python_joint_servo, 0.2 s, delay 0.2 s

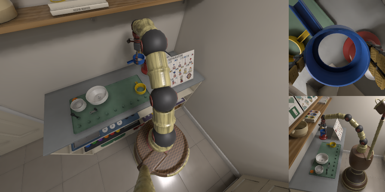R joints 28 29 16 63 0 71 114, 656 -333 217, 0 0 -100, 61 -79 0, 110. Torso joints 140. Base. Camera 30 142 817, 40 -35 -85, -66 -75 0
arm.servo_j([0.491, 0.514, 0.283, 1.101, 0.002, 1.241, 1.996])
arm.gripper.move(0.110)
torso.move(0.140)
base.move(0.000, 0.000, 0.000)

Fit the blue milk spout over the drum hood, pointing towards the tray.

arm.servo_j([0.596, 0.690, 0.169, 0.871, -0.002, 1.408, 1.857])
arm.gripper.move(0.100)
